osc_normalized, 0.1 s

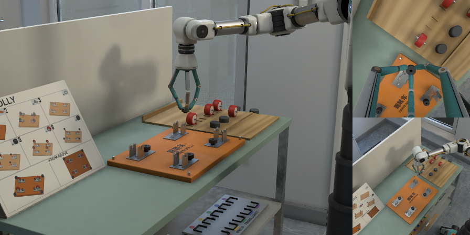R 594 -296 103, 0 0 -100, -98 18 0, 24, tips 0 -18 198, 15 9 199, -17 9 199. Base. Camera 143 1662 636, 23 -93 -27, -97 -24 0

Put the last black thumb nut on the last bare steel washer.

[0.024, 0.145, -0.005, 0.000, 0.004, 0.138, 0.90, 0.000, 0.000, 0.000, 0.000, 0.000, 0.000, 0.000, 0.000, 0.000, 0.000, 0.000, 0.000]
